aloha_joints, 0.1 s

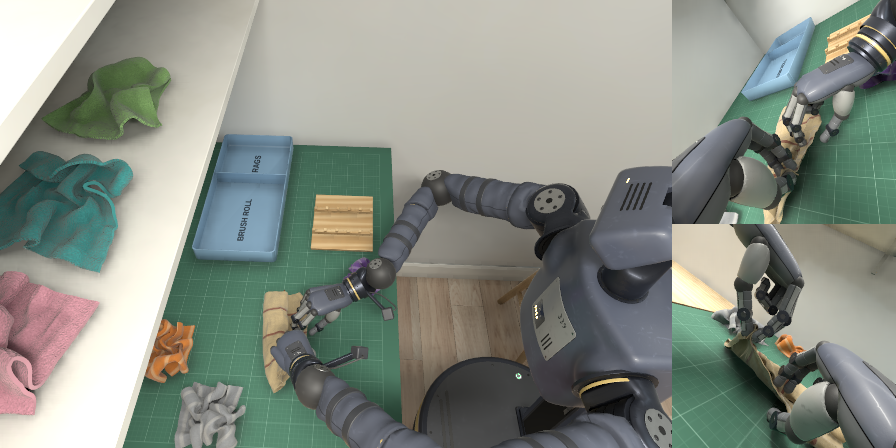R joints 52 43 -74 109 -3 -38 75, 604 -62 806, 50 32 -80, 75 30 59, 25, tips 15 27 124, 24 66 125, 6 67 125, -10 40 66, -21 39 59. L joints 114 21 -137 86 -15 16 131, 607 19 851, 3 -18 -98, -52 83 -17, 0, tips 15 -41 123, 23 -55 124, 6 -54 124, -10 -43 56, -22 -42 51. Torso joints 568. Base. Camera 513 447 1840, 3 -63 -78, -100 -4 0
[1.990, 0.367, -2.387, 1.497, -0.264, 0.286, 2.278, 0.00, 0.015, -0.041, 0.123, 0.023, -0.055, 0.124, 0.006, -0.054, 0.124, -0.010, -0.043, 0.056, -0.022, -0.042, 0.051, 0.915, 0.748, -1.289, 1.901, -0.053, -0.666, 1.314, 0.26, 0.015, 0.027, 0.124, 0.024, 0.066, 0.125, 0.006, 0.067, 0.125, -0.010, 0.040, 0.066, -0.021, 0.039, 0.059, 0.568, 0.000, 0.000, 0.000]

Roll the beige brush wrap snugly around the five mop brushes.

[1.990, 0.368, -2.387, 1.497, -0.264, 0.286, 2.278, 0.00, 0.016, -0.046, 0.121, 0.022, -0.052, 0.123, 0.005, -0.051, 0.123, -0.011, -0.043, 0.056, -0.021, -0.042, 0.051, 0.921, 0.738, -1.289, 1.881, -0.046, -0.656, 1.309, 0.24, 0.015, 0.026, 0.124, 0.024, 0.067, 0.125, 0.006, 0.066, 0.125, -0.010, 0.040, 0.065, -0.021, 0.039, 0.059, 0.568, 0.000, 0.000, 0.000]
